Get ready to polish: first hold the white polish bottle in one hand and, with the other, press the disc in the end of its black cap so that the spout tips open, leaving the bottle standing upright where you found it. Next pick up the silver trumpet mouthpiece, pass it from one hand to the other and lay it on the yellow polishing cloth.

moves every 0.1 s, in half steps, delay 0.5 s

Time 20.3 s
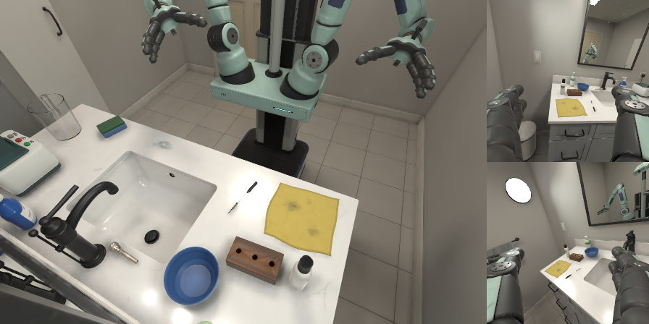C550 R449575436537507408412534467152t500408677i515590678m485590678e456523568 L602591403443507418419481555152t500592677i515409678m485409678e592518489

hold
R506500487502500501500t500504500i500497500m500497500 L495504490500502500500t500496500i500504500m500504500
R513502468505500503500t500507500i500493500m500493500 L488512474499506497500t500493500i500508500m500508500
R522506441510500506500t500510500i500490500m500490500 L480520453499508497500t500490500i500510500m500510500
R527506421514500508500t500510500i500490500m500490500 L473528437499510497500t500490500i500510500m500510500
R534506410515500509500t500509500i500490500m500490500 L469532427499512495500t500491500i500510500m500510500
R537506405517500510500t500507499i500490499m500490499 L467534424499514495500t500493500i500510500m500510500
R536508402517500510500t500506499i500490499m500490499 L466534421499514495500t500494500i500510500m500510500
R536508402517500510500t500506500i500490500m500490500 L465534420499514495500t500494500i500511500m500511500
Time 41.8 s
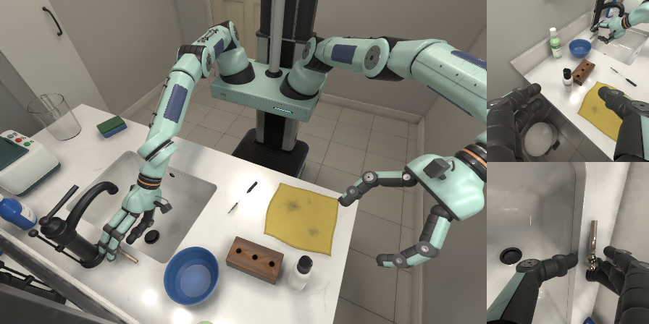C550 R417666320462575446465435433046t500506666i515575678m485575678e459598444 L557609299431569479471500596100t500566677i515444678m485443678e593579399

Lt500490492i500510495m500510494
Lt500489487i500510499m500510498
Lt500490486i500506500m500506499
Lt500490490i500505499m500506499
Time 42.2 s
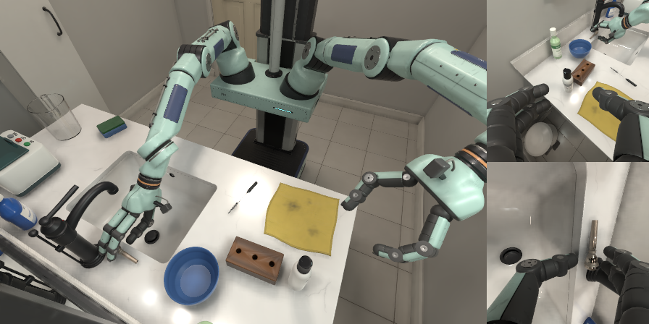C550 R417666320462575446465434433046t500506666i515575678m485575678e459598444 L557609299431569479471500596073t500555676i515460670m485458672e593579399

Lt500492495
Lt500493499
Lt500494500m500501500
Li500499500
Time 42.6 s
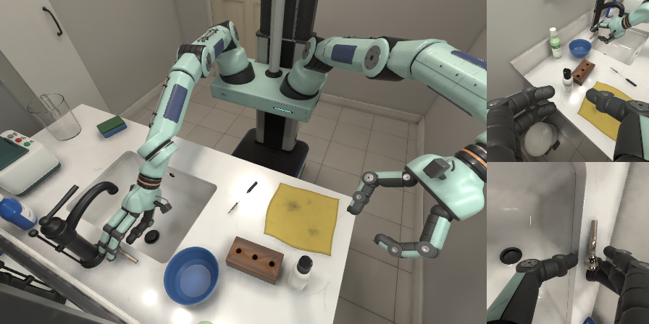C550 R417666320462575446465434433046t500506666i515575678m485575678e459598444 L557609299431569479471500596044t500539666i515473661m485472661e593579399

Ri500488501m500488501 Lt500496499i500501500m500502500
Ri500479503m500483502 Lt500501500i500500501m500501500
Ri500480502m500484501 Lt500498499i500503499m500502499
Ri500484500m500485500 Lt500499500i500499500m500499500
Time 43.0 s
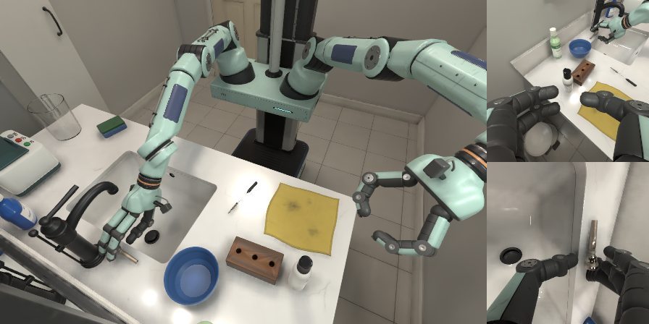C550 R417666320462575446465434433046t500506666i515575678m485575678e459598444 L557609299431569479471500596030t500529659i515476660m485476660e593579399

Rm500483500 Li500499500
Ri500492498m500481500
Ri500495498m500490498
Ri500497499m500501499
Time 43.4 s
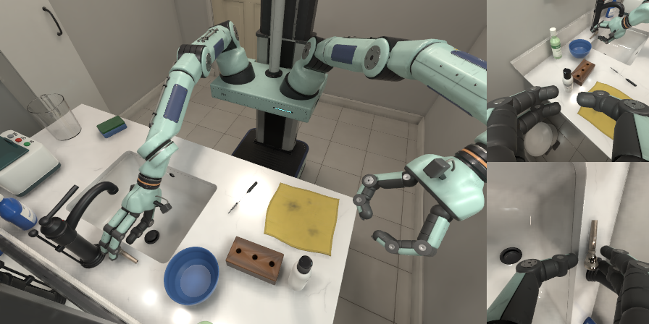C550 R417666320462575446465434433037t500506666i515565679m485566679e459598444 L557609299431569479471500596026t500526658i515477660m485477660e593579399

Rm500508499
Rt500499501i500501500m500513499
Rt500499500m500506500
Rt500500499m500502500
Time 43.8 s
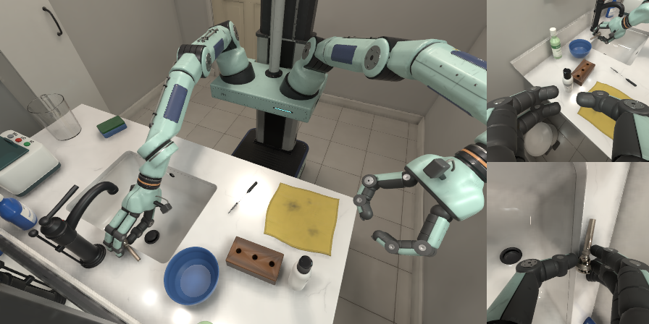C550 R417666320462575446465435433020t500506666i515549679m485548679e459598444 L557609299431569479471500596026t500525658i515476660m485477660e593579399

Rt500501499m500498500
Rm500498500
R500496500
R500490500
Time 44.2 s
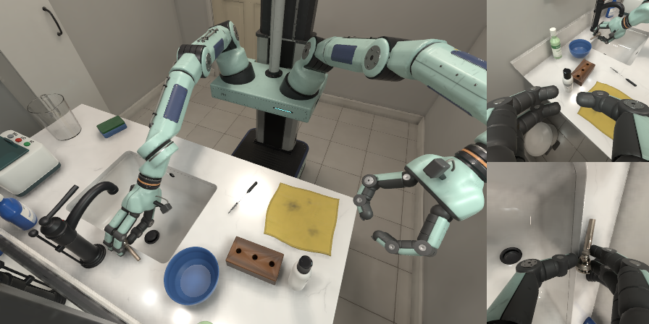C550 R417666320462575446465434433022t500506666i515546678m485554678e459598444 L557609299431569479471500596026t500525658i515476660m485477660e593579399

R500486500
R500488500
hold
hold
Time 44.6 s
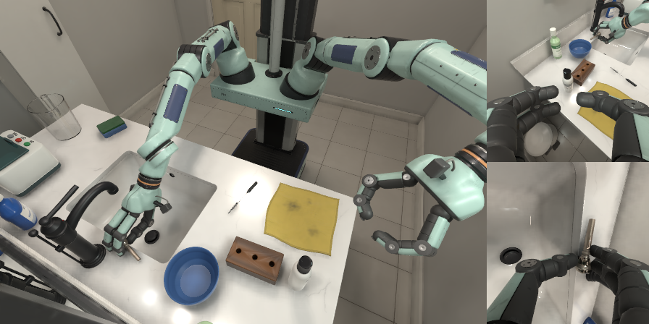C550 R417666320462575446465434433022t500506666i515546678m485553678e459598444 L557609299431569479471500596026t500525658i515476660m485477660e593579399

hold
Ri500492500m500492500
Ri500490500
hold
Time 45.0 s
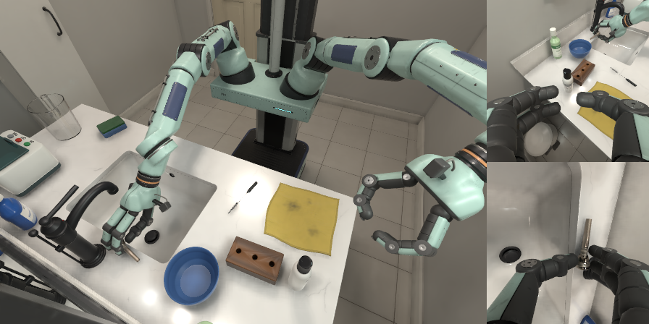C550 R417664320462575446465434433021t500506666i515546678m485553678e459597444 L557609299431569479471500596026t500525658i515476660m485477660e593579399

Ri500492500m500496501
Rt500498503i500489500m500494501
Rt500497504i500487499m500493500
Rt500496505i500485498m500492500
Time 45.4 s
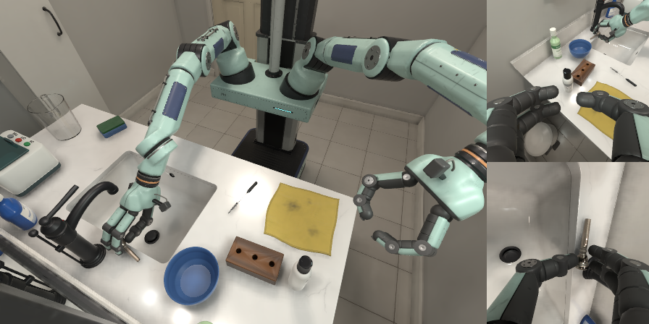C550 R417664320462575446465434433020t500506666i515545678m485551678e459597444 L557609299431569479471500596026t500525658i515476660m485477660e593579399

R499504502t500497504i500486497m500494499
Rt500500502i500488496m500496499
hold
hold
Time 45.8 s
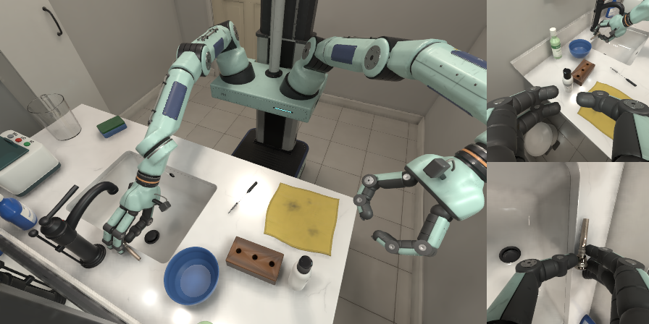C550 R417664320462575446465434433015t500505666i515539679m485546679e459597444 L557609299431569479471500596026t500525658i515476660m485477660e593579399

Rt500515487i500489501m500485500
Rt500516485
Rt500515487
Rt500510492i500487499
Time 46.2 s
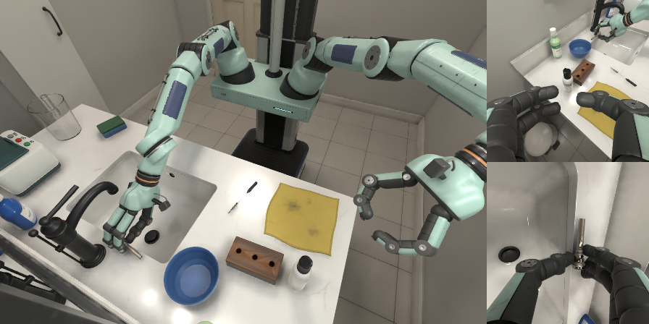C550 R417663320462575446465434434016t500499673i515533678m485541678e459596444 L557609299431569479471500596026t500525658i515476660m485477660e593579399

Rt500507496i500486498
Rt500505498
Rt500504498i500488498m500484497
hold
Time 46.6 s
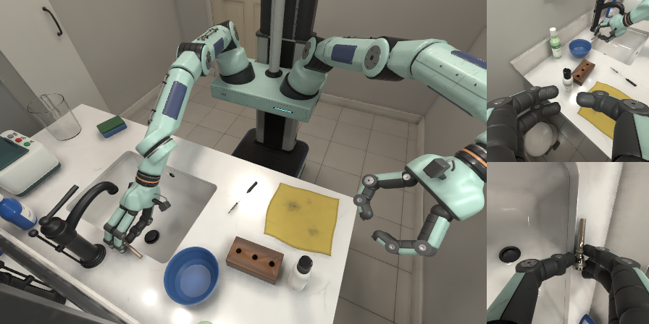C550 R417664320462575446465434433012t500504667i515535680m485542680e458597444 L557609299431569479471500596026t500525658i515476660m485477660e593579399

hold
hold
hold
R502486504 L494502506503494502500
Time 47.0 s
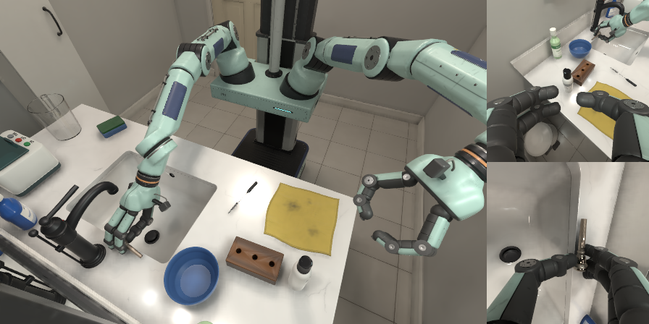C550 R417664320462575446465434433011t500504666i515534681m485542681e458597444 L557609299431569479471500596026t500525658i515476660m485477660e593579399

R504470505 L488506516507490504500
R509454508 L482504529510486506500
R511450509501502498500 L480506532513482506500
R522450514503504495500 L478510536516478505500
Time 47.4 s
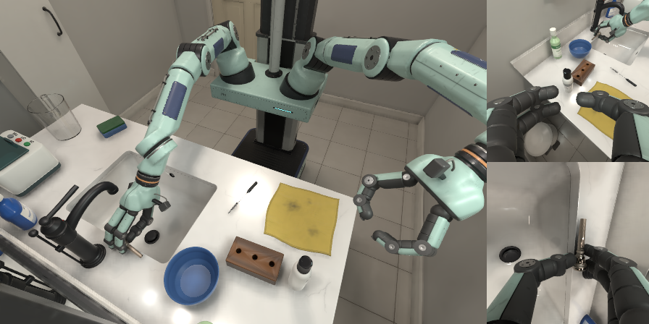C550 R417664320462575446465434433012t500503667i515534681m485541681e458597444 L557609299431569479471500596026t500525658i515476660m485477660e593579399

R540456519505506489500 L476512539517476506500
R564462525506508483500 L474512543517474506500
R578468529509512477500 L474514543519474507500
R589474531511514474500 L471514543519474507500
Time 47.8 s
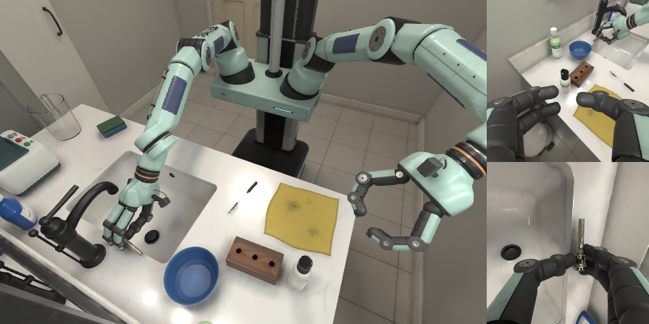C550 R418659321462575446465434433012t500503667i515533681m485541681e459592445 L555610302430568478465495594026t500525658i515476660m485477660e595568405

R592478533512514472500 L472514542519474507500
R594480534510514471500 L472512542519474507500
R592480533510514471500 L474512543518474509500
R592482533513514471500 L473512544518474509500
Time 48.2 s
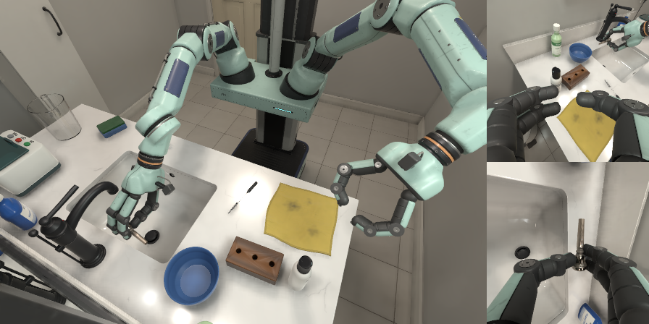C550 R428649326467581451455441433012t500503667i515533681m485541681e463582448 L549613311432568473448480583026t500525658i515476660m485477660e595551418

R591482535513514471500 L474514543519474507500
R592482533510516471500 L472514542519474507500
R592482533510516471500 L472512542519474507500
R592482533512514472500 L472512542519476507500
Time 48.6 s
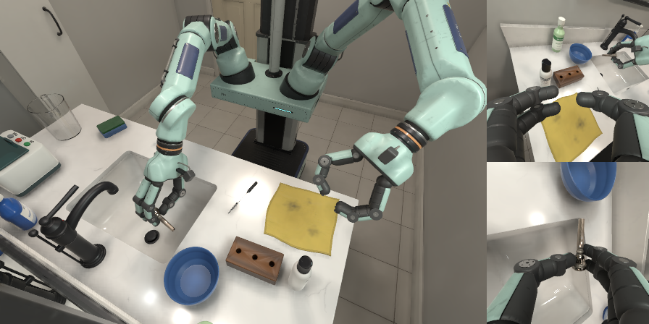C550 R448644333480589460438457435012t500503667i515533681m485541681e469576450 L543616319433568470435466567026t500525658i515476660m485477660e594542427

R591484535512514472500 L472512542517476506500
R591484535510514471500 L472512542517474506500
R591482535510514471500 L471512543519474507500
R591482532510514471500 L472512542518474509500
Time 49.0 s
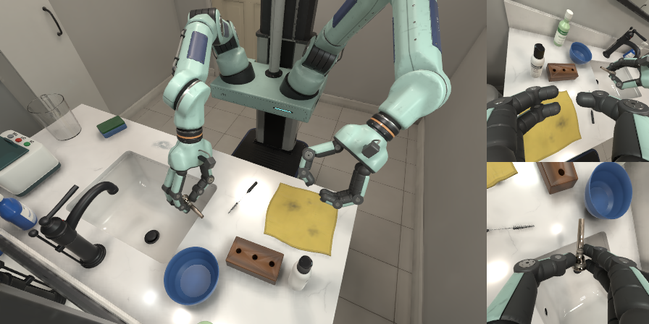C550 R469641340495595469423477440012t500503667i515533681m485541681e473573451 L537619328435568466426453548026t500525658i515476660m485477660e593536434

R591484532512514472500 L472514539518474509500
R586482531511512474500 L474512538517476506500
R578484529508512475500 L476510535516480505500
R564488525508510479500 L481508528513484506500
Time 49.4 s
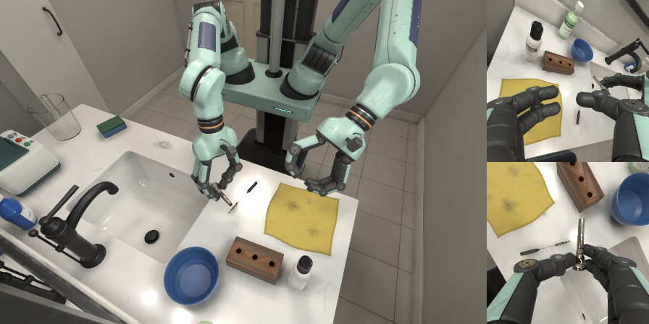C550 R486638347510597476416496446012t500503667i515533681m485541681e475570453 L532621336438569463422445529026t500525658i515476660m485477660e593533439

R550490519506508483500 L486506522510486503500
R530494512503504490500 L491504515506490501500
R513498506
R503498502499500497500
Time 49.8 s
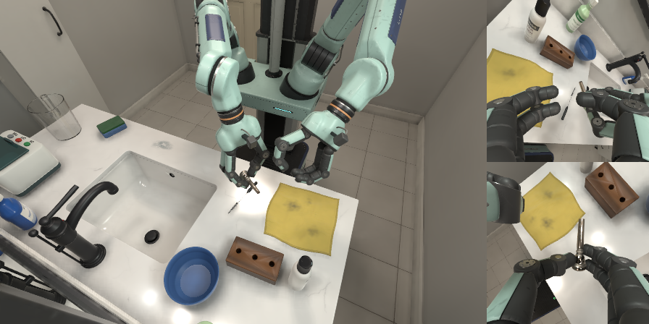C550 R506634354527595482412517456012t500503667i515533681m485541681e477566455 L526624344441571461422438506026t500525658i515476660m485477660e592530444

R500500500
hold
hold
hold
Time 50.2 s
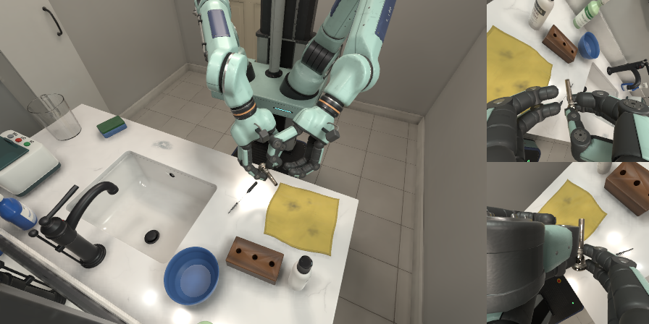C550 R517632358537591484412529462012t500503667i515533681m485541681e478562457 L523625349443572460424436493026t500525658i515476660m485477660e591528447

L495508497501496503500t500499500i500502500m500501500
L488516493502492504500i500501500
L484524488502492504500t500496499i500504499m500504499
L482524487t500500501i500501500m500501500
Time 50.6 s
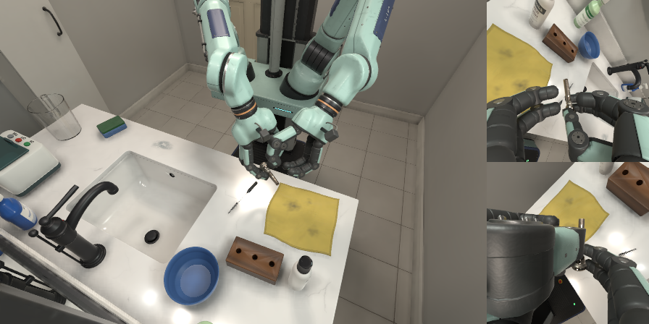C550 R518632359538591484413530462012t500503667i515533681m485541681e477562457 L523626350443572460424436493026t500525658i515476660m485477660e591528447

L484522488500498500500t500497499i500503499m500503499
L487518490500498500500t500501501i500500501m500499501
L491510495
Lm500499501
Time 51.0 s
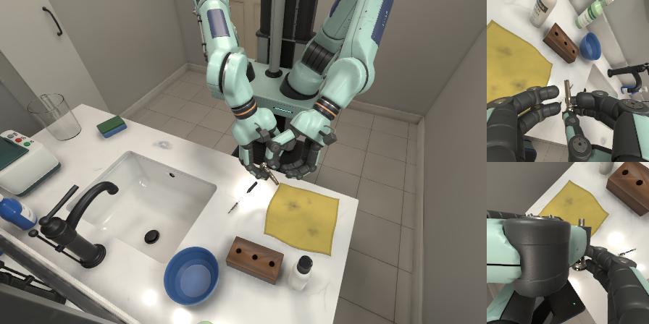C550 R518632358538591484413530462012t500503667i515533681m485541681e477562457 L521629348443571459426434489023t500523658i515478660m485478660e589529444

hold
hold
Lt500498500i500502500m500502500
Lt500494500i500505500m500505500
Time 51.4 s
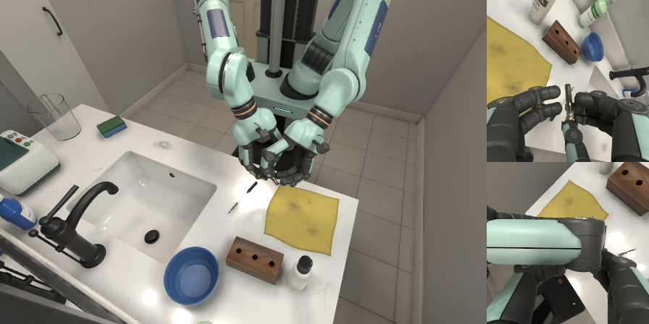C550 R518632358538591484413530462012t500503667i515533681m485541681e477562457 L518633346444571458426434487021t500523658i515479660m485479660e587531441

Li500505500m500505500
Li500505500m500505500
Lt500497500i500505500m500505500
Lt500497500i500505500m500505500
Lt500496500i500506500m500505500
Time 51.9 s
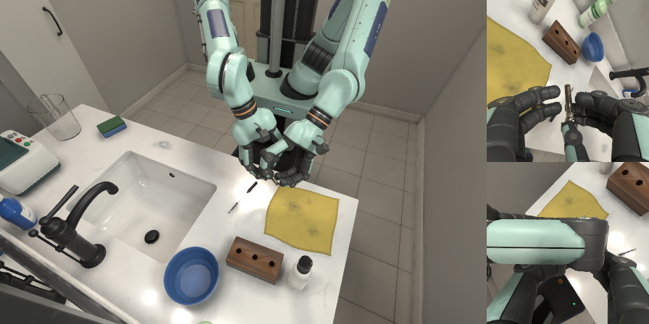C550 R518632358538591484413530462012t500503667i515533681m485541681e477562457 L518633346444571458426434488020t500522659i515480660m485479660e587531441

Lt500496500i500506500m500505500
Lt500500499i500502499m500501499
Lt500498498i500502498m500502498
Lt500497497m500502498
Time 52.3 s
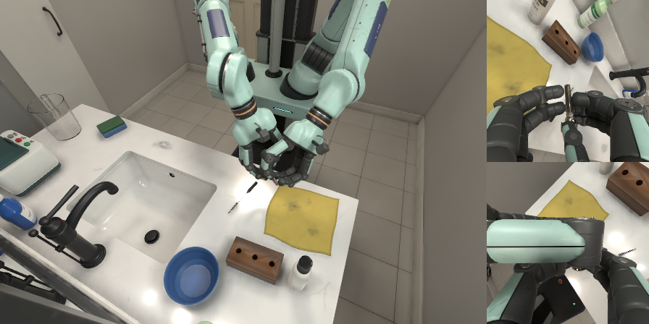C550 R518632358538591484413530462012t500503667i515533681m485541681e477562457 L518632346444571458426434488009t500517659i515486660m485486660e587531441

Lt500495498i500503498m500503499
Lt500495498i500504498m500504499
hold
Lt500495497i500505497m500505498
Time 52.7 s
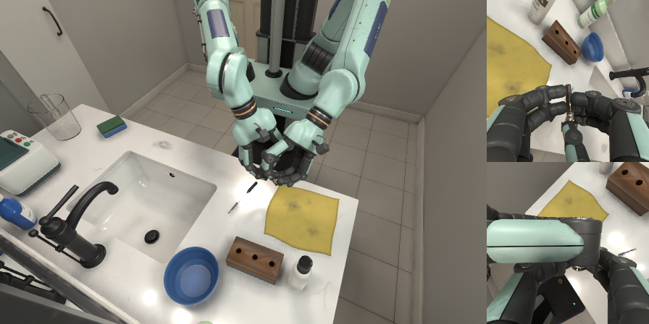C550 R518632358538591484412530462012t500503667i515533681m485541681e477562457 L518632346444571458426434488004t500515659i515489661m485489660e587531441

Rt500499500i500512500m500512500
Rt500500501i500519501m500522500 Lt500494496i500506497
Rt500500501i500521501m500522500
Rt500501500i500516499m500520498 Lt500493496i500506497m500506497
Rt500500499i500503499m500504499
Ri500497499m500497500 Lt500492495i500507496m500507496
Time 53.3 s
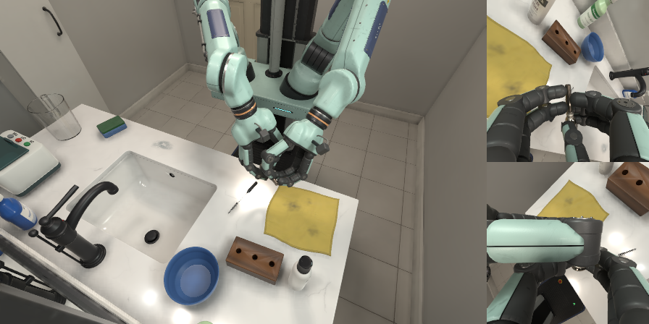C550 R518632358538591484413530462012t500503667i515533681m485541681e477562457 L518632346444571458426434488003t500515659i515489661m485489660e587531441

Ri500495500m500494501
Lt500491495i500508496m500508496
Rm500497500
hold
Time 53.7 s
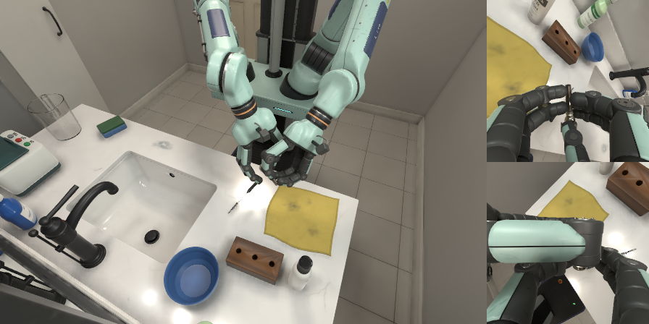C550 R518632358538591484413530462035t500503668i515555682m485566680e477562457 L518633346444571458426434488003t500515659i515489660m485489661e587531441

hold
R495488501
R487472506
R480452514i500500499m500501499
R475440522i500501498
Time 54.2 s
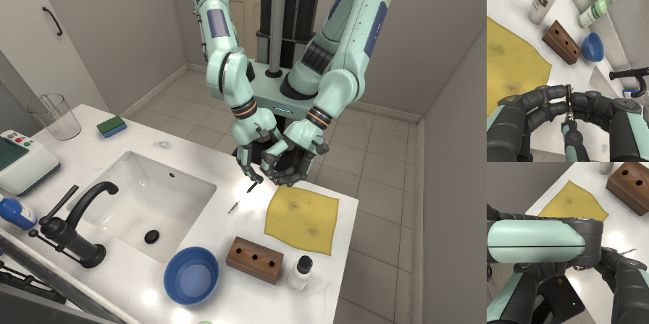C550 R518632358538591484413530462030t500502667i515550681m485559680e477562457 L518633346444571458426434488003t500515659i515489660m485489661e587531441

R475440541i500502497m500501498
R475448560e469436554
R481460566m500501499e469438558 L509504494505498496500
R487472560502500501500e477450554 L520510486511496493500
R491484546 L531520477519492488500
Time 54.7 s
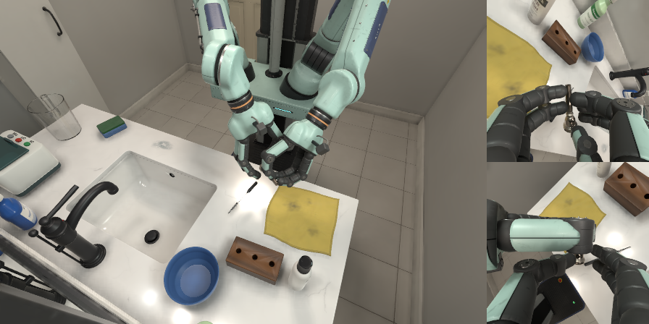C550 R515626360538591484412530462030t500502667i515550681m485559680e476559459 L518633346444571458426434488003t500515659i515489660m485489661e587531441

R495488532 L541526471525490485500
R497494517 L546526467527490483500
L550528465528488482500
L551530463530488481500
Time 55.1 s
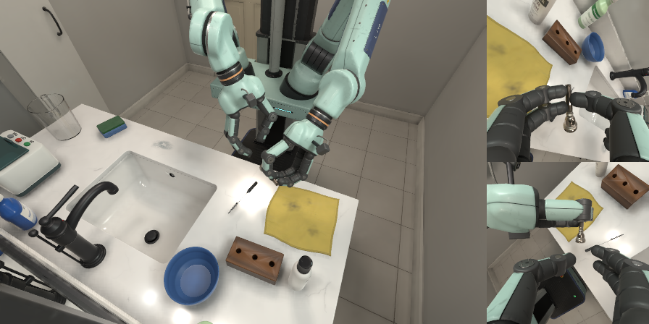C550 R510615372538591483412530462031t500502667i515552678m485560678e469544473 L519633345445573459425436485003t500515659i515489660m485489661e584532440

L548532464530488481500
L545538464528488482500
L542546469524490484500
L528554477518492490500
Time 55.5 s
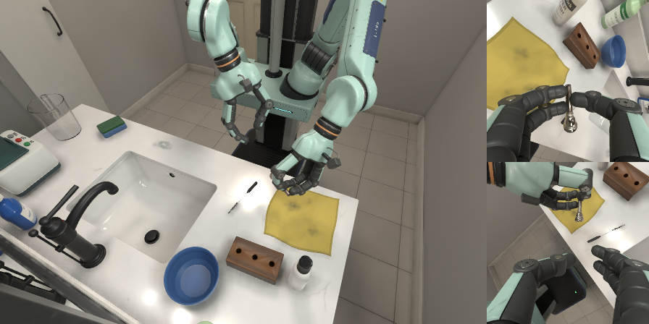C550 R509612378538591484412530462031t500502667i515552678m485560678e467541476 L527638340454583468421446472003t500515659i515489660m485489661e576534436

L513558487510496495500
L503548495
L500534500501500498500
L499524502
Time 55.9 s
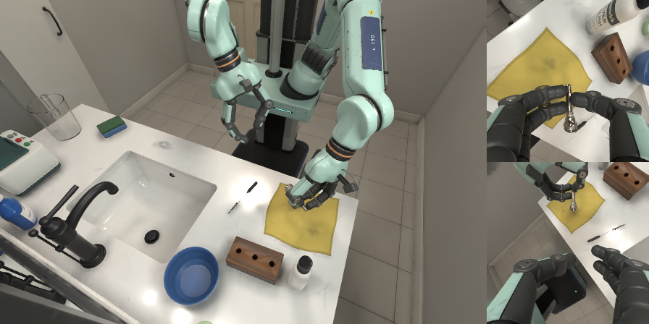C550 R509613378538591484412530462031t500502667i515552678m485560678e467541476 L539647332470594486418467453003t500515659i515490660m485489661e564547421

L500518500
L500510500
hold
hold
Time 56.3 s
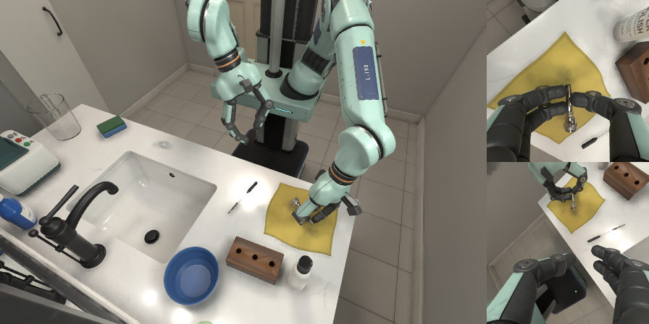C550 R509613378538591484412530462031t500502667i515552678m485560678e467541476 L542658329474596492418474449003t500515659i515490660m485489661e561554415

hold
hold
Lt500495497i500504498m500504497
Lt500501500i500501500m500501500
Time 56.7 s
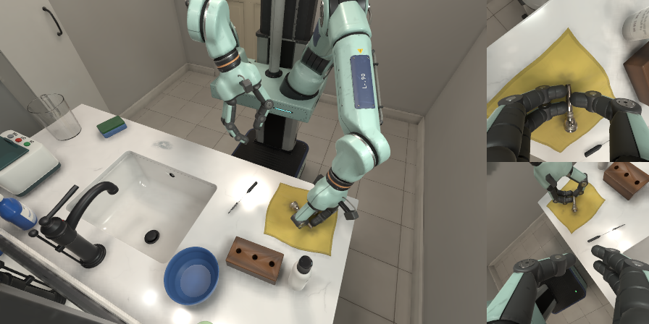C550 R509613378538591484412530462031t500502667i515552678m485560678e467541476 L542661329475596493418475449003t500515659i515490660m485489661e561555414

Li500499500m500499500
Lt500501500
Lt500501500i500498500m500498500
Lt500503500i500496500m500496500
Lt500505500i500493500m500494500
Lt500508499i500491499m500491499
Lt500509499i500489499m500490499
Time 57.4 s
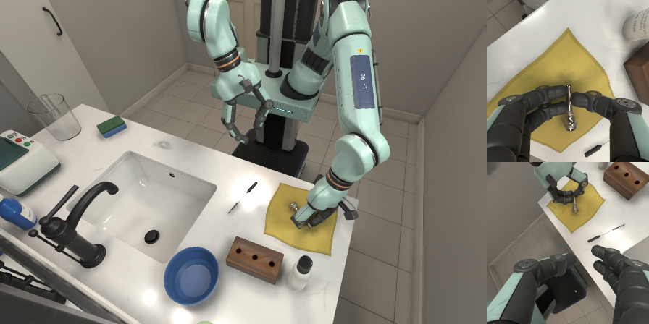C550 R509613378538591484412530462031t500502667i515552678m485560678e467541476 L542661329475596492418474449004t500515659i515489661m485488661e561555414

Lt500507500i500492500
Lm500495500
Lt500501500
Li500499500
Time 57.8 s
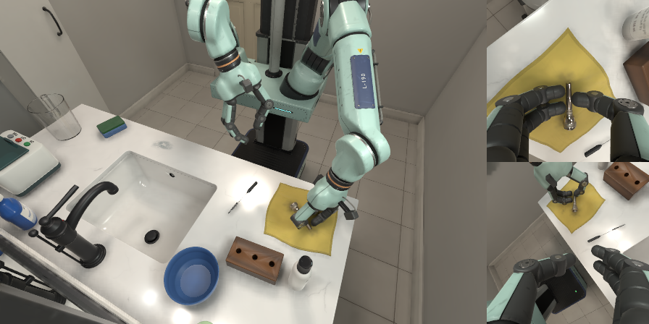C550 R509613378538591484412530462031t500502667i515552678m485560678e467541476 L542661329475596492418474449013t500519659i515484660m485484661e561555414

hold
hold
hold
hold
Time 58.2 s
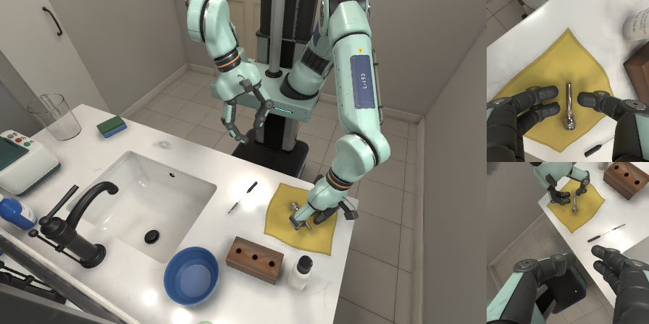C550 R509613378538591484412530462031t500502667i515552678m485560678e467541476 L542661329475596492418474449030t500527659i515475660m485475660e561555414

hold
L500498500
hold
L500498500
L499498502
L500490500
L502476501
L505462503
L504450505
L504440509
L504432516500500500500
L506428520
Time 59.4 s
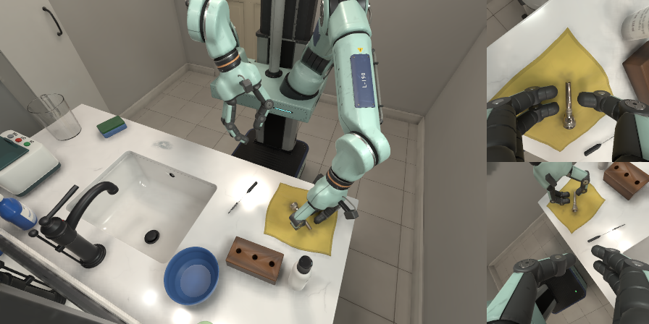C550 R509613378538591484412530462031t500502667i515552678m485560678e467541476 L542659329475596492418474449030t500527658i515475660m485474660e561554415

L505432522
L505444519
L503458514
L502474508
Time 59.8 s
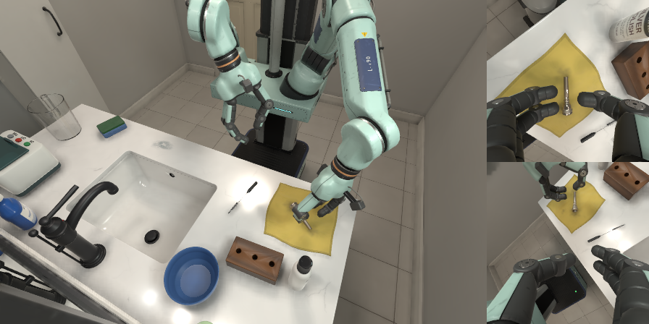C550 R509613378538591484412530462031t500502667i515552678m485560678e467541476 L543650330475596492418474449030t500527658i515475660m485474660e562550418

L500488504
hold
hold
hold
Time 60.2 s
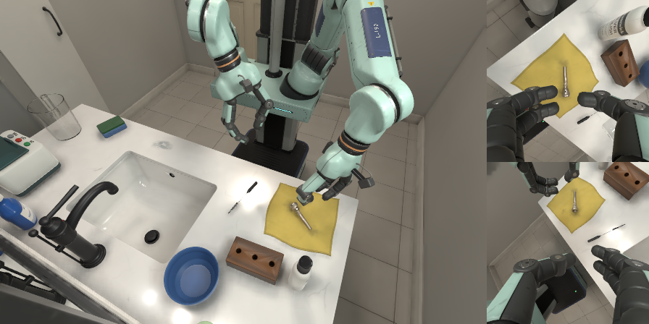C550 R509613378538591484412530462031t500502667i515552678m485560678e467541476 L544635335475596492418474449030t500527658i515475660m485474660e565542426

hold
hold
hold
hold
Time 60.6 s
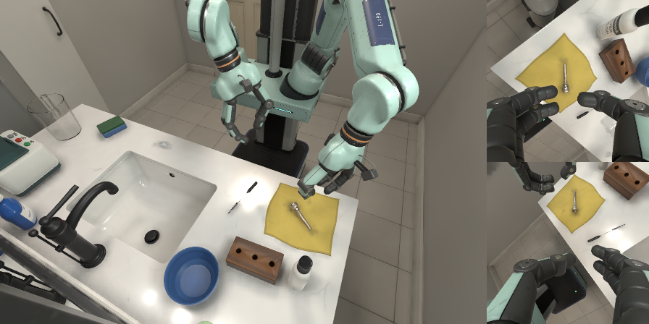C550 R509613378538591484412530462031t500502667i515552678m485560678e467541476 L544632336475596492418474449030t500527658i515475660m485474660e566541427

hold
hold
hold
hold
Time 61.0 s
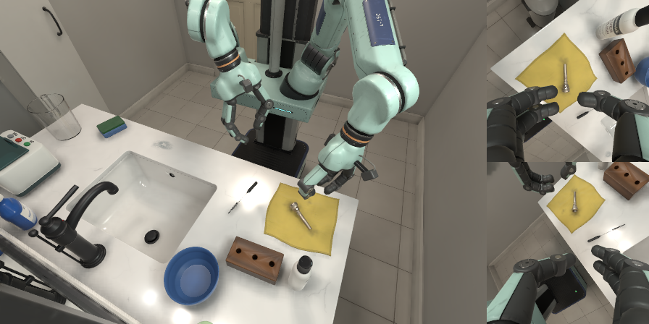C550 R509613378538591484412530462031t500502667i515552678m485560678e467541476 L544632336475596492418474449030t500527658i515475660m485474660e566541427

hold
hold
hold
hold
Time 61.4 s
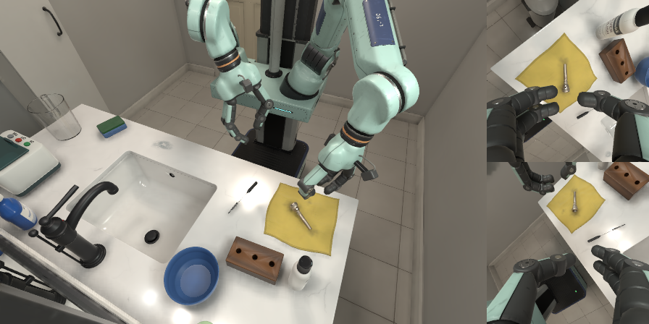C550 R509613378538591484412530462031t500502667i515552678m485560678e467541476 L544632336475596492418474449030t500527658i515475660m485474660e566541427

done
